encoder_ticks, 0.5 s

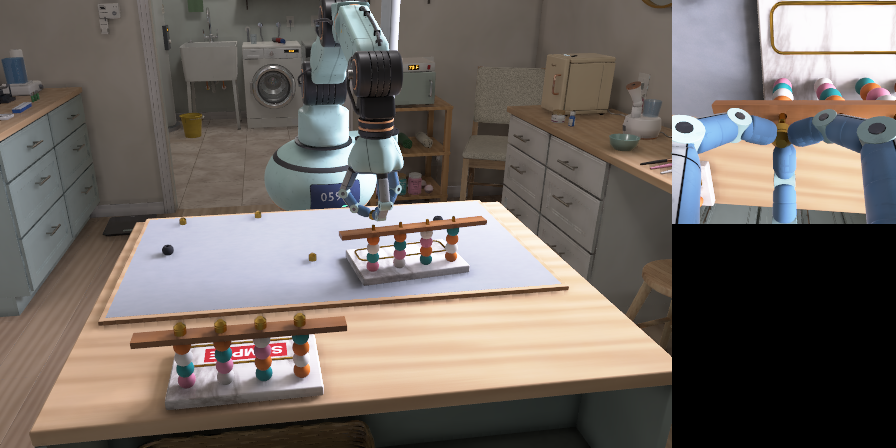R joints 9 52 50 1 73 -65, 660 -101 130, 1 0 -100, 55 83 0, 10, tips 0 -15 132, 10 6 132, -10 7 132. Torso joints 317. Base. Camera 1562 -448 516, -88 27 -38, 30 95 -1
2147,2637,2619,2054,2881,1306,10,0,-15,132,10,6,132,-10,7,132,317,0,0,2048

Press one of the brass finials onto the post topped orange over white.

2147,2644,2632,2054,2861,1306,0,0,-2,123,-7,-4,116,6,-4,117,317,0,0,2048
